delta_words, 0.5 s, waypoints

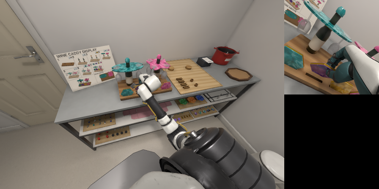R 10 490 545, -8 94 32, -25 -33 91, 3, tips 15 37 124, 24 54 125, 7 55 125, -10 42 56, -22 42 51. Base. Head -35 45. Camera 622, 2 74 67, 100 -3 0

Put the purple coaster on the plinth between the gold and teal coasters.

R left 1 down 18 near 1 tipaway 0 close 3t503518493i498491496m499491496r500501500l500500500 B500500500
